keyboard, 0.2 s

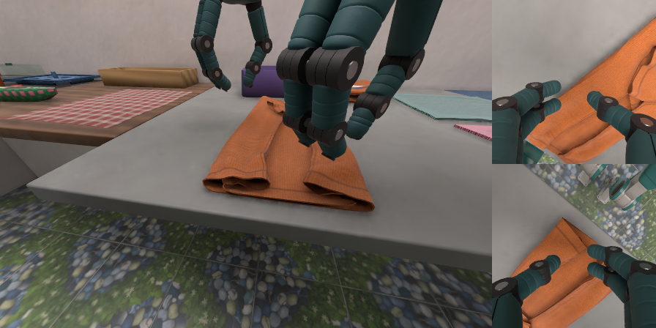R 76 48 124, -2 100 -1, -86 -2 -51, 30, tips 0 -24 146, 12 23 147, -12 23 147. L -17 33 289, -2 100 0, 85 1 52, 29, tips 0 24 145, 12 -23 147, -12 -22 146. Base. Head 11 34. Camera 118, 0 56 83, 100 0 0

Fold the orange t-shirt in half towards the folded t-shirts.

R> d6 s1 q8 l1 x1 L> a1 s23 q8 l1
